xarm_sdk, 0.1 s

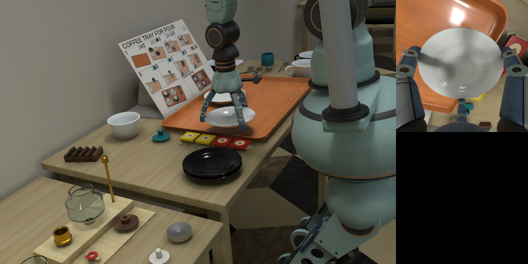R 289 -25 817, 0 0 -100, 15 99 0, 142, tips 0 -85 144, 71 41 146, -72 41 146. Base. Camera -252 1000 1305, 49 -77 -41, -86 -50 -11
arm.set_servo_cartesian([288.9, -25.0, 817.4, -179.8, 0.0, 171.5])
arm.set_gripper_position(850)
arm.move_thumb(0.0, -85.4, 144.2)
arm.move_index(71.0, 40.5, 146.2)
arm.move_middle(-71.8, 40.6, 145.9)
base.move(0.0, 0.0, 0.0)

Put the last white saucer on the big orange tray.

arm.set_servo_cartesian([282.5, -38.2, 814.5, -179.9, 0.1, 171.0])
arm.set_gripper_position(811)
arm.move_thumb(0.0, -72.5, 148.3)
arm.move_index(53.3, 30.3, 151.3)
arm.move_middle(-53.3, 30.0, 151.9)
